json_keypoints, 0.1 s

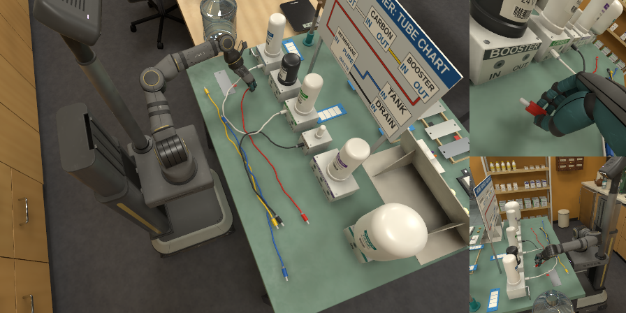R 452 224 47, 20 1 -98, 26 -97 4, 8, tips 13 31 104, 21 51 105, 5 51 105. Base. Camera 124 -493 1043, 14 39 -91, 94 -34 0
{"arm": {"points": [427.7, 222.9, 164.4, 448.1, 237.5, 46.2, 455.2, 210.6, 47.4], "thumb": [12.5, 30.8, 103.5], "index": [20.9, 51.3, 104.8], "middle": [5.0, 51.1, 104.9]}, "base": [0.0, 0.0, 0.000]}

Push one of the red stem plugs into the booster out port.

{"arm": {"points": [420.8, 221.8, 181.8, 452.9, 226.7, 65.9, 453.5, 206.7, 66.9], "thumb": [15.3, 50.5, 95.0], "index": [18.5, 41.0, 100.8], "middle": [4.7, 41.7, 100.5]}, "base": [0.1, 0.0, 0.000]}
